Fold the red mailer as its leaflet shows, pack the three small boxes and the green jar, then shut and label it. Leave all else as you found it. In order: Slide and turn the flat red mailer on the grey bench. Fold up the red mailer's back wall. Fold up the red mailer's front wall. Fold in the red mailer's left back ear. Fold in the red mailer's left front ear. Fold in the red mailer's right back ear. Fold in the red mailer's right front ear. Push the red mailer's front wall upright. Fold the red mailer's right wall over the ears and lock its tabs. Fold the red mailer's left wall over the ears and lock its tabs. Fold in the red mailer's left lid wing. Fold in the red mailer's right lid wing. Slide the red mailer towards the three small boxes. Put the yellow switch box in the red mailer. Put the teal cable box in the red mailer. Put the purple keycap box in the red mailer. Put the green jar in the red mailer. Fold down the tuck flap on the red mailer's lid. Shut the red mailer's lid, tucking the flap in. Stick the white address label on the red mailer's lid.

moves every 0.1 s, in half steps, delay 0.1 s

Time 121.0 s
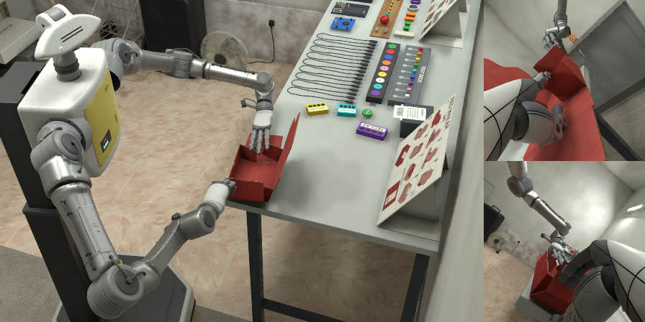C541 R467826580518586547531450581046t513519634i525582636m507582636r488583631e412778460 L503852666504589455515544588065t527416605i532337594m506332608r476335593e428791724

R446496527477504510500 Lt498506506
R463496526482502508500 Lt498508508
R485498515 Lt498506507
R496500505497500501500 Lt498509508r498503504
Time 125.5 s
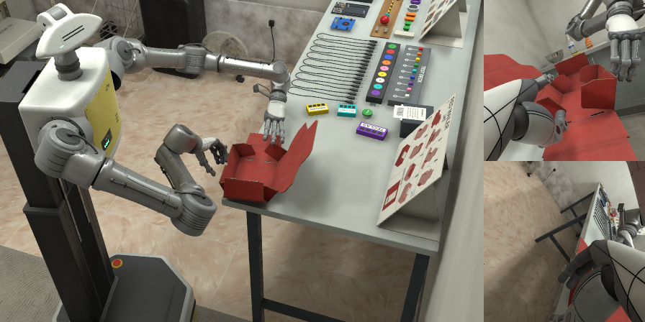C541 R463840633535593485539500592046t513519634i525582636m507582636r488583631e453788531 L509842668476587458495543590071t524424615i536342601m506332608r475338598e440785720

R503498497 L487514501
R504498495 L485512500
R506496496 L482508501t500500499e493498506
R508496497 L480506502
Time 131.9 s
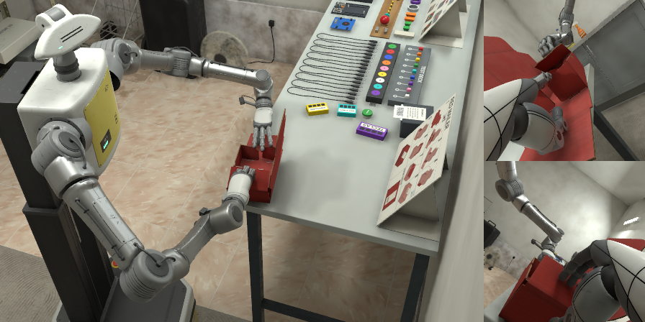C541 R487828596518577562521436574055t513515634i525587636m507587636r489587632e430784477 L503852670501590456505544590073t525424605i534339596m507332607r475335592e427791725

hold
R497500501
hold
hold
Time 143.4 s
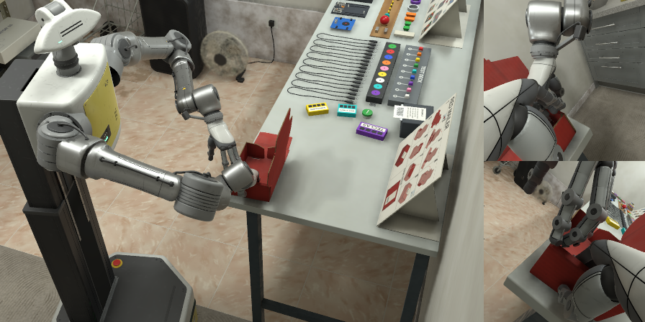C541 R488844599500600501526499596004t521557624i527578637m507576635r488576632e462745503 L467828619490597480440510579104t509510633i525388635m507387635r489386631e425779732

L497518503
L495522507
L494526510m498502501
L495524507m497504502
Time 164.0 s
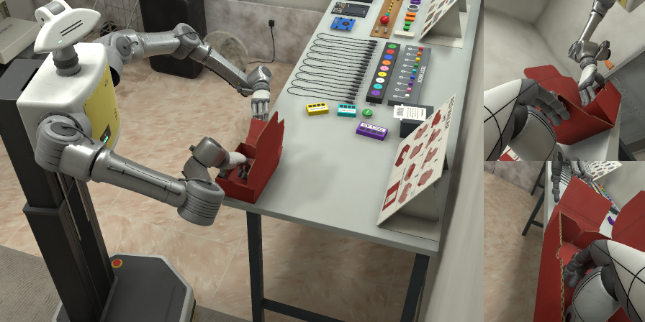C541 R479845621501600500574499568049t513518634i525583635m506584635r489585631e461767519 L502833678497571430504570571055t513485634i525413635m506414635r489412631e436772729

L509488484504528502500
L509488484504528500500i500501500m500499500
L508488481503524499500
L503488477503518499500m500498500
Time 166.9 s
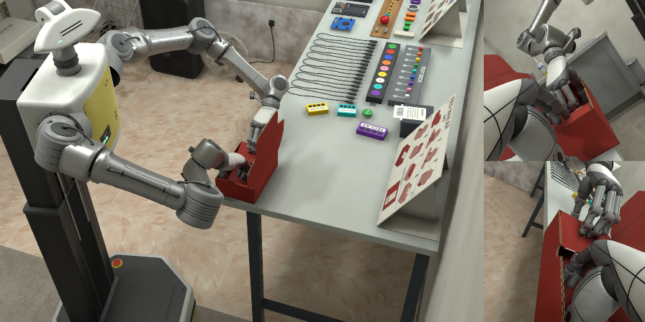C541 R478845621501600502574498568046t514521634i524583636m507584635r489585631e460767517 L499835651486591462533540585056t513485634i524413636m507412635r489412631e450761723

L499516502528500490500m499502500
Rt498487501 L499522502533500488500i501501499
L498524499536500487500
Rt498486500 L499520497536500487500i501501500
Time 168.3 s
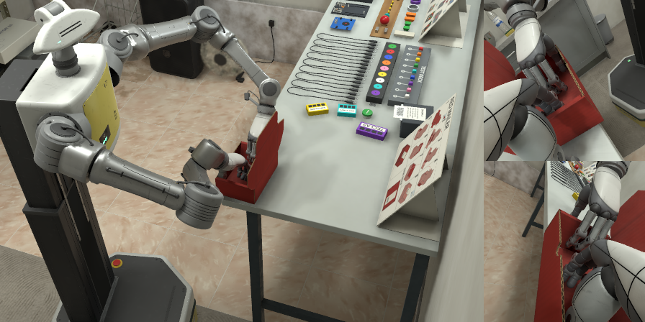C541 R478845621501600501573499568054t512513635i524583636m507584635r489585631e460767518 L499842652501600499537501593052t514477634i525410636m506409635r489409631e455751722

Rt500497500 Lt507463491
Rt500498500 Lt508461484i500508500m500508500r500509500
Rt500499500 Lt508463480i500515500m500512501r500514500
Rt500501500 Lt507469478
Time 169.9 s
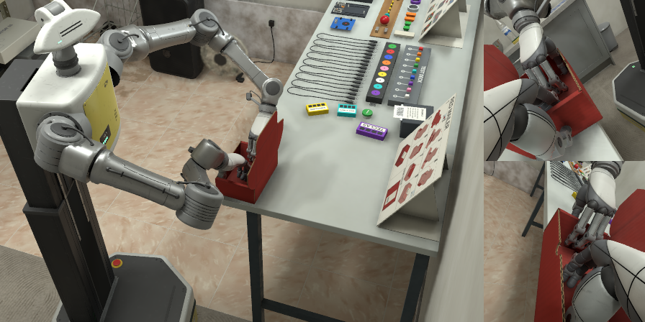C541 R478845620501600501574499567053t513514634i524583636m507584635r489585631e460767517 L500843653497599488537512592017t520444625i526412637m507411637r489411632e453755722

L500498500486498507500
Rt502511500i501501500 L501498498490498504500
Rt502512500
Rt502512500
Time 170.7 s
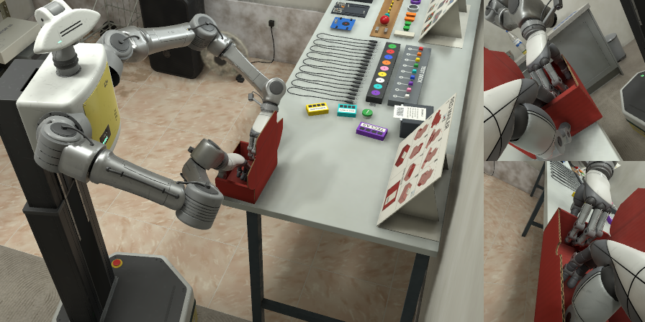C541 R478844620501600501574499567052t513515635i525584636m506583635r489585631e460767517 L500843653493598481536520591011t521441624i526414637m507413637r489413633e452758722

Rm500501500
Rt503515498i500500499 L499496497497498503500
L499496497490498504500
Rt502510499i499500500m501501500 L499496497487498505500
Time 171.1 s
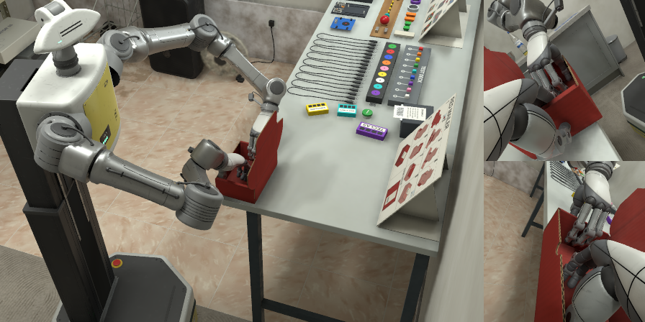C541 R478845620501600502574498567047t514520634i525584635m506584635r489585631e460768517 L500843653492597476536526590009t521440623i526415636m507414637r489414633e452760722

Rt502509499 L499496497486498507500
L499496497486498507500
R499512497t501507500m500501501 L499494497485498505500
Rt501505500 L499492497488498504500m500505499
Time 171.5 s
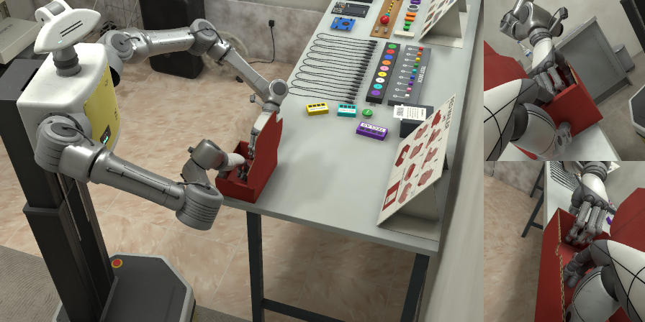C541 R478845620501600502574498567045t514522634i524584635m507584635r489585631e460768517 L500843653488594468535534587009t521441624i526416636m507416637r489415633e451764721

R499512497501500498500 L499492497492498503500r500507499
Rt501504500i501500500 Lt506474477
Rt500503500 Li499507500
Rt500502500
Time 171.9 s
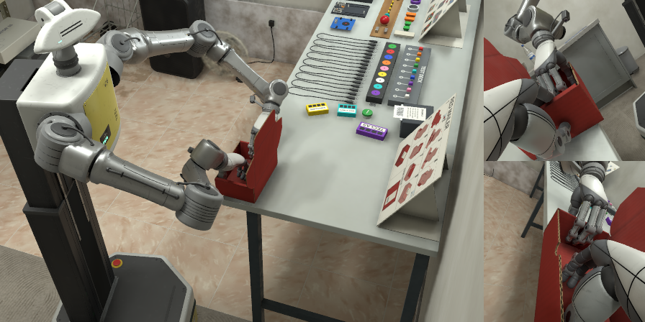C541 R478844620502600502574497568045t514522634i525584635m506583635r489585631e460768517 L500843653488594467534535587008t521441623i526416636m507416637r489415633e450764721

hold
Rt500501500 Lt506477481i499505500m500501499r500504499
Rt500501500m501502501 Lt505477484i499512500m500513499r499514499
Rt500500501
Rt500499500m501503501 Li499513500
Rt500498500 Lt506474482i499509500m499508499r500511498
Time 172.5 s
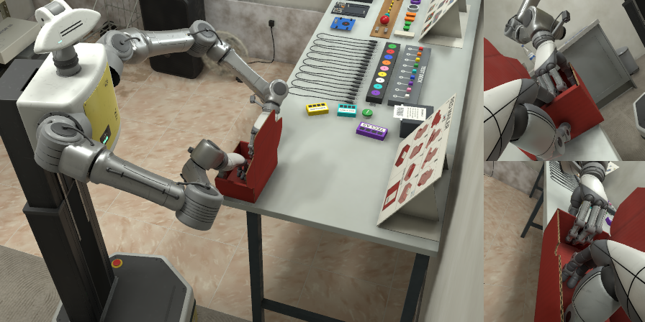C541 R478845620502600502574497567045t514522634i525584635m507583635r489585631e460768517 L500843653488593467534535587006t520443625i526419637m507421638r488419634e451764721

Rm500503501 Lt506473481r500509498
Rt499497501m500503502 Lt506473480i499509500
Rt499496501 Li499510499
Rm500504502
Rt499495501
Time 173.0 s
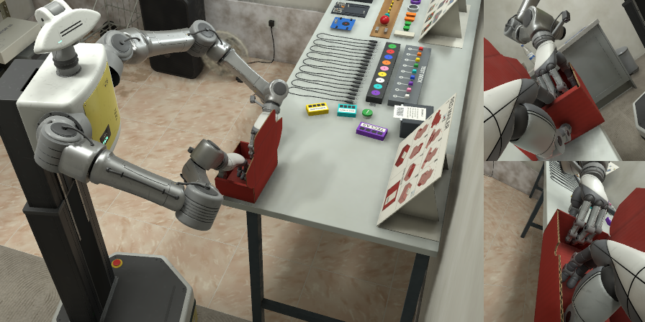C541 R478845621502600502574497567046t514521634i525584635m507582635r489585631e460768517 L500843653488594467534535587006t520442626i526420637m507421638r489419634e451764721

hold
Rt499494501
Rm500505501
Rt499493500
Rt499492500m500506501 L499494497503498499500t504483489i499505500
Rt499491500 L498494495516498493500
L496496494525500491500
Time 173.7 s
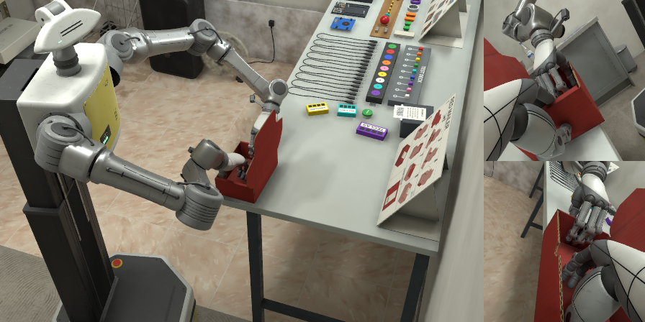C541 R478845621502600502574497567048t514520633i525584635m506584635r489585631e460768517 L500843653491596473535528589006t520442626i525421637m507421638r489419634e451761722

Rt498491501 L495498491528500490500
L495498491530498491500
Rm500501500 L495500491531498489500
L495502491523498492500
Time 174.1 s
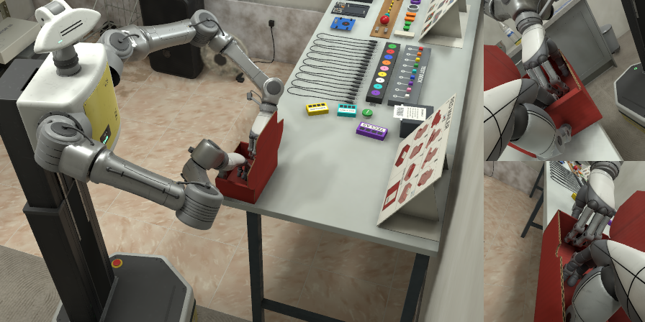C541 R478845621501600502574498568050t513519634i525584635m506587636r489585631e460768517 L500842653500600497537503593005t520443626i525422637m507421638r488420633e454752722

Rm500499500 L496504494512498496500
Rm500497500
hold
Rt498490501i500501500m500498499r500501500
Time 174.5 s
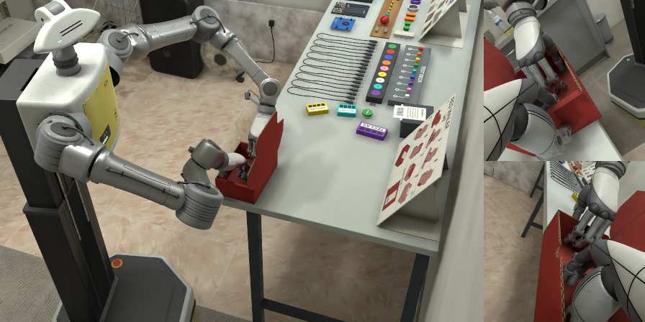C541 R478845621501600502574498568050t513518634i525584635m506585636r489585631e460768517 L500842653501600500537500593005t520443626i525422637m507421638r488421633e455751722

R495500496t498487500i500505500m500503499r500504500
R495480496t497482500i500508500m500507499r500508500
R497462497t497481499i500511500m500510500r500510500
R497452497t497483498i500511500m500511500r500511500e512464496
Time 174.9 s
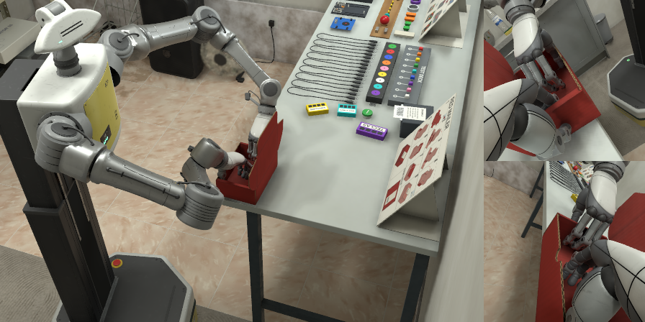C541 R478841620501600502574497568073t511502634i525591635m506591635r489592631e460766516 L500842652500600500537500593005t521442626i525421637m507421638r488421633e455751722

R498450499500504500500t498485497i500511500m500511500r500511500
R502450501497510501500t498485496i500511500m500511500r500511500
R504450502497520503500t498483495i500511500m500511500r500511500
R506450502496528505500t498482494i499508500m500511500r500511500 L500504504
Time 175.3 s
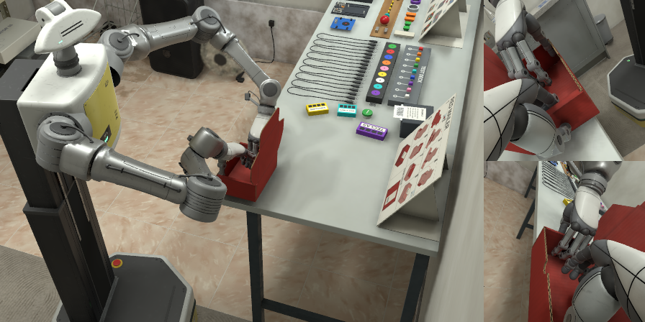C541 R480829621500600501581499559098t509493633i525608636m507607635r489608632e463759517 L499842652500600499537501593007t521441626i526419637m507418638r488419633e455751722

R506454502496532505500t498483494i499506500 L500504504503498499500m500508499
R503458503497532503500 Lr500508499
R494464510500532500500t498486495e509490532
R482470518503530499500t498487495 L501508507
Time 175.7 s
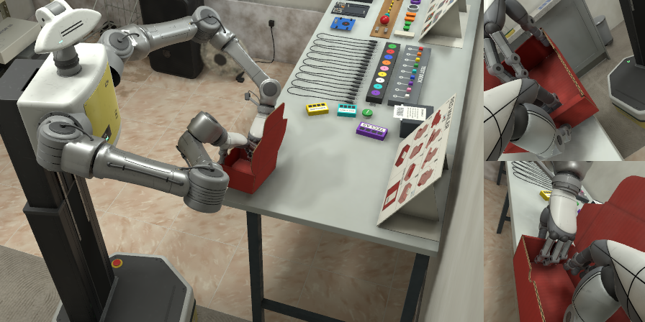C541 R481822623500600501593500538103t509491633i524611635m507612635r489613632e465757523 L499842652500600498538502593009t520442626i526418637m507417638r489417633e455751722

R466476531510528497500t499488495
R450478544516528498500t499489496
R439480553519526497500t498489496
R438482561519524495500e487542568
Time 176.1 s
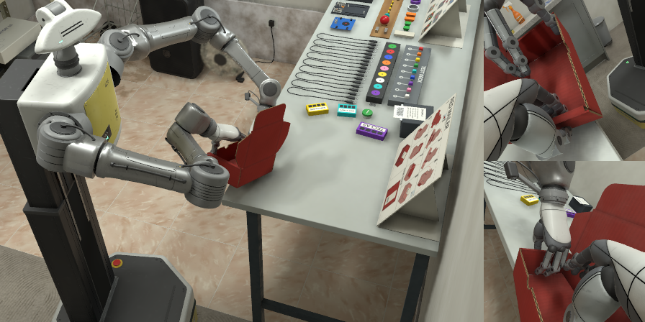C541 R472818633504599513598493518103t509492633i524611635m507613635r489613632e463765533 L499842652500600498539502592011t520446628i525422637m509416639r492411633e455751722

R451486566517520496500t499491497e488532573 Li500501500m498508499
R466492568513514499500e486526572 Lt504482489i500499500
R497510570509508499500t499490497e487518564 Lt504481489i500503500m497508499
R531536571e487514557 Lm498507499r495512500
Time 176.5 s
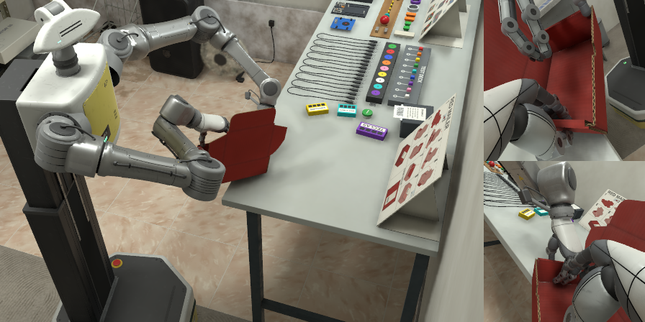C541 R469820648508598520599489510103t508484631i524611635m507613635r489613632e461770547 L499841653500600499541501591015t519452630i525424637m510416639r496407633e455751722

R536536554t500496499e489512543
R520516525t501506502
Rt501510503
Rt502513504
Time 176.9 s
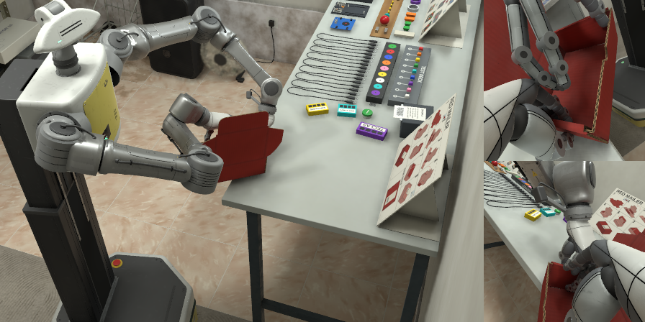C541 R473823652507598520599490511103t508485631i524611635m507612635r489613632e460770552 L499841653500600500541500591014t519452630i525426637m511416639r496405633e456750721

Rt502513504
R492498499500502500500t502513503i500498500m500496500r500497500
R482498486497498501500t502515503i500495500m500493500r500493500 L502510496
R480498481497496501500t502515502i501492500m500490500r500490500 L502508496501486498500
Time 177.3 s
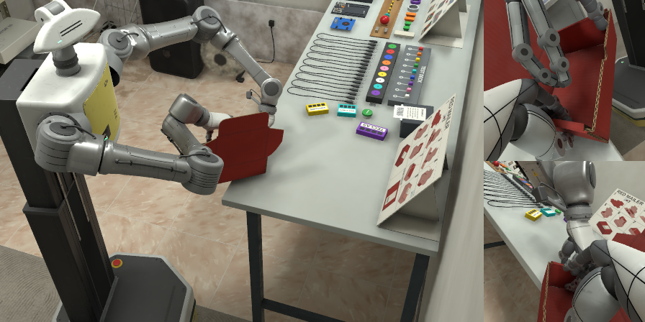C541 R471823650506598519599491514092t510497634i524604637m506607635r489608632e460770550 L500842653500600500540500592014t519451630i525426637m511416639r496405633e456750721

R484500481497494501500t502513501i501495499m500489500r500489500
R491504479497494503500t502511500m500489500r500489500 L498506495
R494506478497492503500t502510500i500496499m500489500r500489500 L498506495498488499500
R498506473497490503500t502510500i500493499m500489500r500489500e507488473 L499502497t503489494i499509499m499506499r499504500
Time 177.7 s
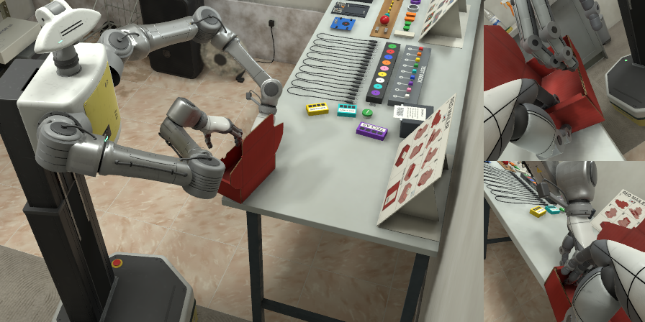C541 R470824646504599517598493521069t512510634i525598636m506594635r489594632e461770546 L500842652500600499536501593005t521440625i526420638m508419639r490418633e455751721

R499506471497490501500t501509500i500491499m500489500r500489500e508486471 L500498500501494498500t502492495i499513498r500501500
R501506470496488500500t500503500i500490500m500495500r500495500 Lm499505499r500502500
R502506468495486502500t500502500i500494500m500495500r500495500 L499498497502496501500i499511498r499504499
R505506467495488502500t500502500i500495500 Lt503491495m499505499r499505499
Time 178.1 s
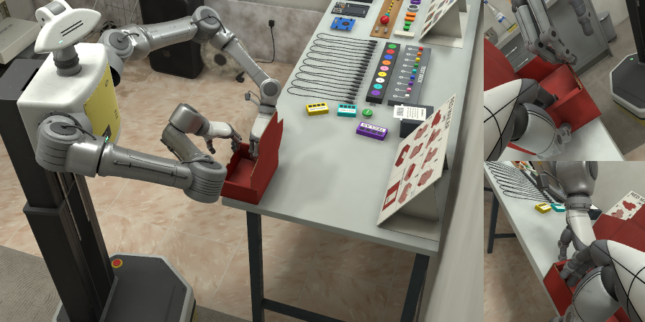C541 R470826640502599514596494529055t513516634i525588635m506586635r489586632e463767538 L501842652500600500533500594005t521442626i525421638m508420638r490418633e455751722

R505508466495488502500t500499500i500499500m500499500 L502498496501498498500
R507508466496486500500t500508499i500494500m500498500 L502498496501496498500t502490494r499505499
R510508465494484500500t500501500i500498500m500499500e505478466 L501498498t502489493m499505499
R512506466494486500500t500504500i500498500e507474468 L501498498500498500500t503488493r499506499
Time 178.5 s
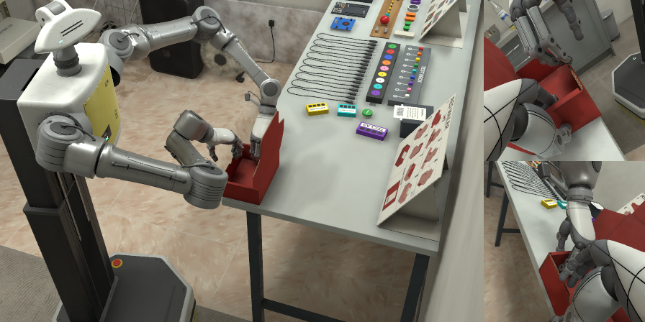C541 R472828633500600510592496539047t514520634i525584635m506583635r489584632e463763531 L501842652500600500531500595005t521442626i525422637m507420638r489420633e455751722

R514506467496486500500t500498500m500501500 L501498498500498500500
R515506469496486500500t500498500 L501498498501496498500m499505499r499506499
R515508467494486500500 Lt503487492
R517508468493488501500i499498500 L501498498
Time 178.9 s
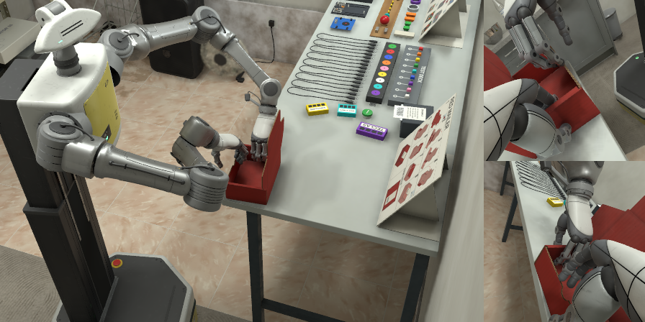C541 R476828625500600506586497550051t513518634i526586635m506584635r489584632e464759524 L502842652501600500529500596004t521441626i525420637m506421638r488423633e455751722

R519508469493490501500 L501498498502498501500
R520510472493490501500i498496500 L501498498502496501500
R521510476493490501500i498495500 L501498498r500503499
R522510479493492501500e504478491 L500498500500498500500r499504499
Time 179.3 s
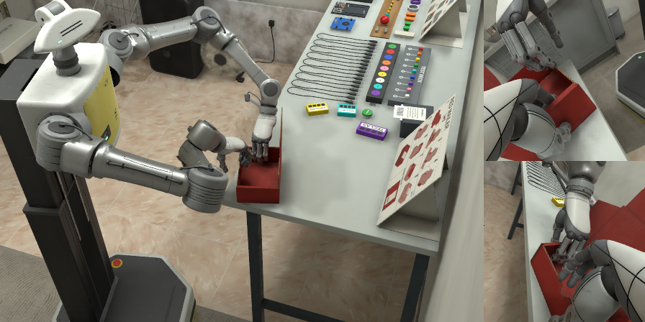C541 R480828621500600503582498557051t513518634i526586635m506584635r489584632e464755519 L502842651500600500527500596004t521440625i524419638m506422638r488425632e455751722

R521510480493492501500i498495500e504480495 L500498500i500513498m499505499r499505499
R516502487496492500500i499498500e503482497 L501496498t503488492i500509499r499506499
R511498489498494499500i500501500e503482497
R507496492498496499500i501502500e502490496 L496498498503498499500r500506498
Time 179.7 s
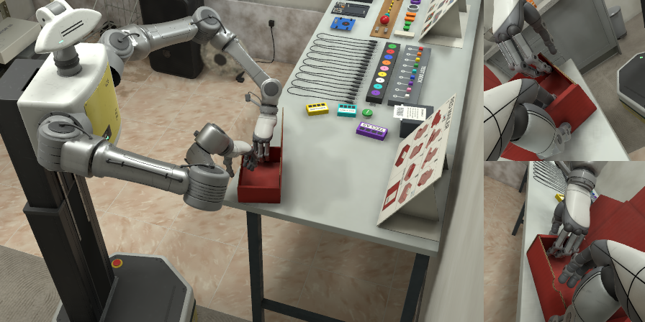C541 R484830618500600500579500562048t513518634i524581635m506584635r489584632e465751517 L503842651500600499527501596004t521440625i524419638m505422638r486426632e455751722

Re500500500
hold
L499498497500500500500
hold
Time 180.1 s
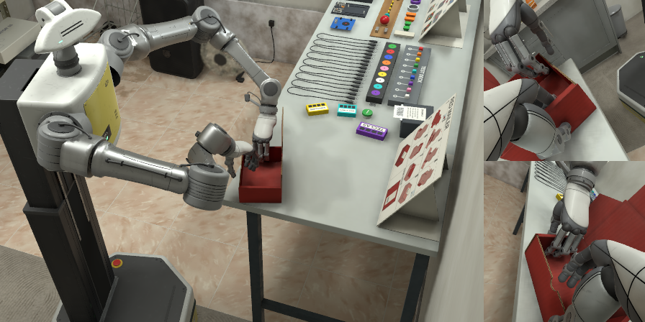C541 R485830618500600499578501562049t513518634i525583635m506584635r489584632e465751517 L503842651500600500526500596003t521440625i524419638m505422638r486426632e455751722

hold
L498498499
hold
L496498498
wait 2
R496496498
R496476498
R503458497e507462499
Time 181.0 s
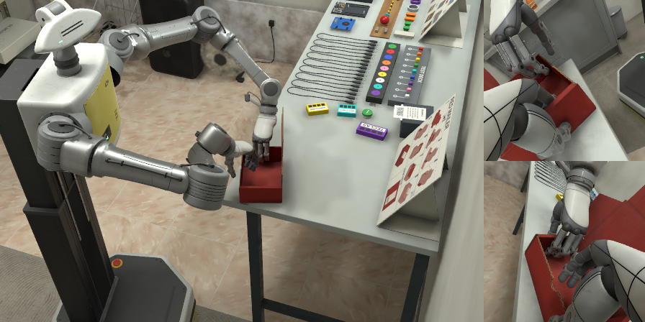C541 R485828618500600499578501562049t513518634i525583635m506584635r489584632e465749517 L503842651500600500526500596003t521440625i524419638m505422638r486426632e455751722

R525468493500492500500e506458496
R548488487500486500500e503466493
R559498483499484502500
R557504482499484502500
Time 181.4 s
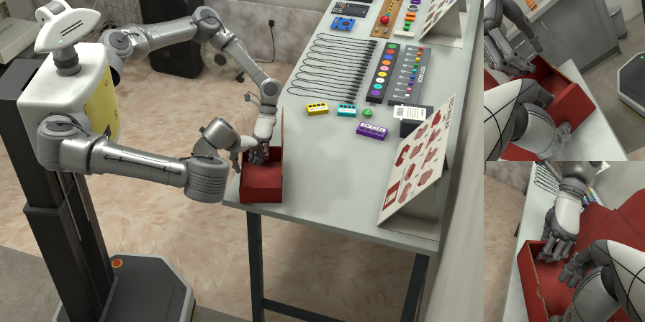C541 R492824616499600499574501568049t513518634i525583635m506584635r489584632e466741516 L503842651500600499526500596003t521440625i524419638m505422638r486426632e455751722

R534524490500490500500
R510548497
R496568498
R494574498
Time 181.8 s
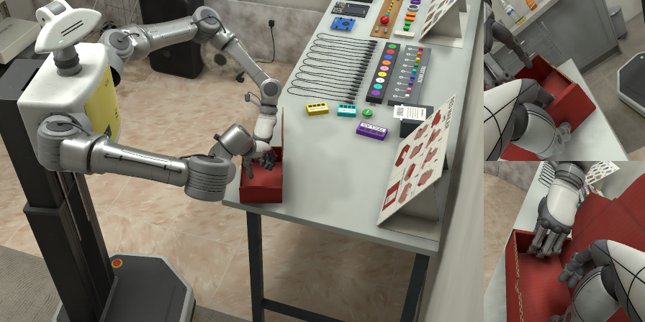C541 R499834615499600498569502572049t513518634i525583635m506584635r489584632e466748516 L503842651500600499526500596003t521440625i524419638m505422638r486426632e455751722

R497562497e492550510
R498544499
R498530499
R496522498
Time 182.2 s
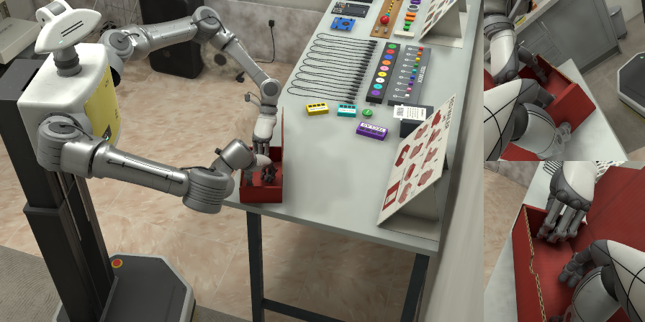C541 R499844615499600498569502572049t513518634i525583635m506584635r489584632e464756518 L503842651500600499526500596003t521440625i524419638m505422638r486426631e455751722

R495514496
Ri500502501
hold
hold
Ri500502501 L498496499t501494496i500505499m500502499r500503499
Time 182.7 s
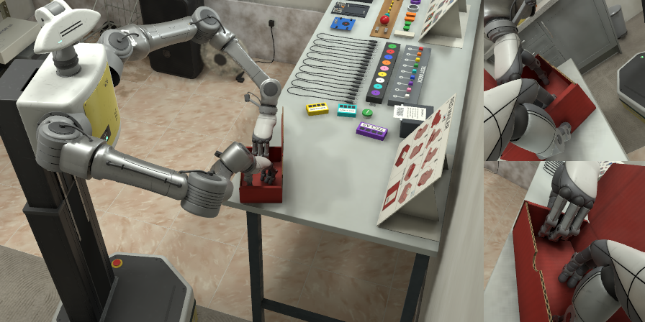C541 R499845615500600500569500572048t513518634i525582635m506583635r489584632e463757517 L502842651500600500526500597004t521440625i524419638m505422638r486427631e455751722

Ri500503501m500501501 L498494499t500501500i500501500m500501500r500501500
L498492499i500499500m500499500r500499500
Lm500499500
Ri500504501 Lt500500499i500499500m500498500r500498500
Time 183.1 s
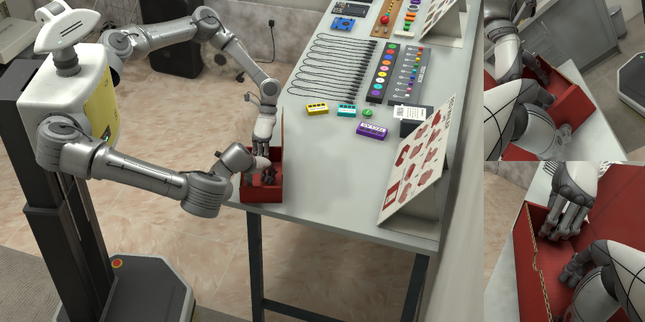C541 R499845615500600500569500572048t513518634i525582635m506583635r489584632e463758517 L502842651500600500526500597007t520443626i524417638m505421639r486425632e455751722

Rm501501501 Li500499500
Lt499506501i500496499m500496499r500495500
Lt495524506i500497498m501496498r501493500
Ri500505501 Lt495528508i501499498m501497498r502492500
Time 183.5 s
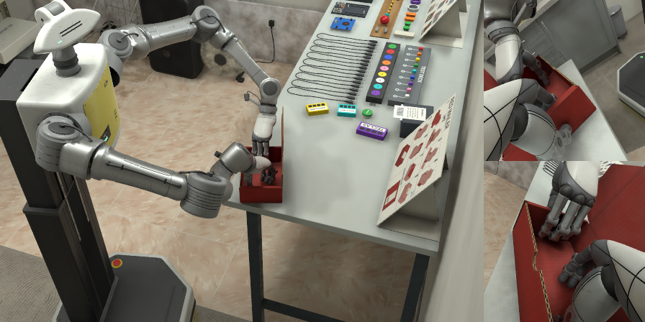C541 R499845615500600500569500572048t513518634i525582635m507583635r489584632e463758517 L502842651500600500526500597024t518455629i524414636m505417637r487419632e455750722

Rm500502501 Lt495525506i501503499m501500498r502496500
Lt497514503i501505500m501503499r501499500
Lt499507501i500505500m501504499r501502500
Ri500506501 Lt499504501i500505500r500503500
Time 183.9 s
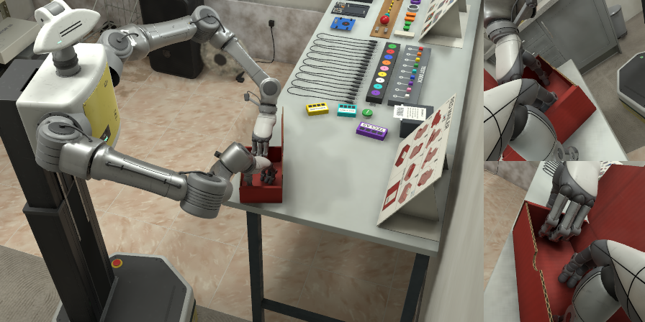C541 R499845615500600500569500572048t513518634i525582636m507584635r489584632e463758517 L502841651500600500526500597040t514475634i525417636m506420636r488418632e455750722

Li500505499
Ri500506500 L500498500i500506499m500501500r500503500
Li500506499
hold
Li499506499
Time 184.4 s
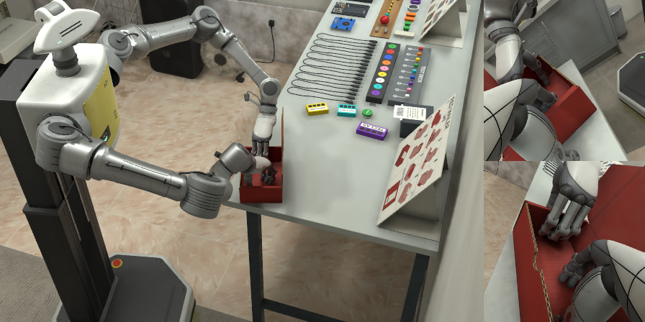C541 R499845615500600500569500572049t513518634i525583635m507584635r489584632e463758517 L502841651500600500526500597041t514477634i525419636m506421635r488421632e455750722

R497514497i500506501
Rt500499501 Li499507499
hold
Ri500507501 L500498500i500508499
Rt500498500
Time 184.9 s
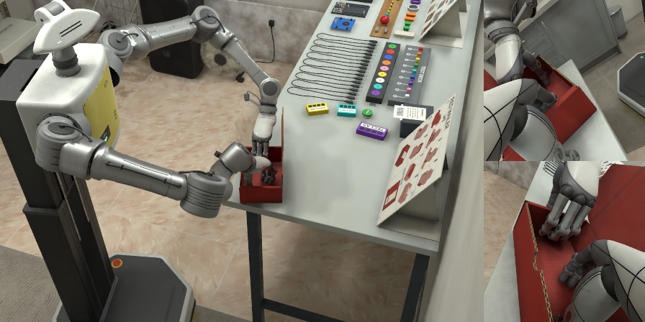C541 R499845615500600500569500572048t513519635i525583636m507584635r489584632e463757518 L502841651500600500526500597040t514477635i525420636m506421635r488421632e455751722

hold
hold
Ri500507500 Li499508499
hold
Rt500498500
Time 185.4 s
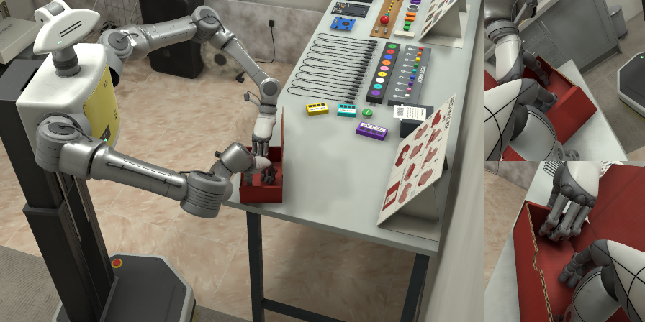C541 R499845615500600500569500572049t513518634i525585635m507584635r489584632e463758517 L502841651500600500526500597040t514477635i525420636m506421635r488421632e455751722

hold
Rt500498500 Li499508498
hold
hold
Ri500505501m499501501 Li500508498
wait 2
Rt500498500m500501501 Li500508499
R497514497497500503500i501504501
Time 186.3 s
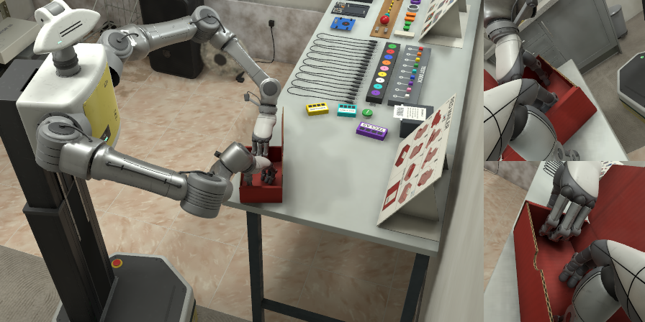C541 R499845615500600500569500572051t513517634i524585636m506584635r489584632e463758517 L502842651500600500526500597040t514477635i525421635m506421635r488421632e455751722

Li499508499
hold
Rt500501500
Ri501504500
hold
Rt500502500i501503500
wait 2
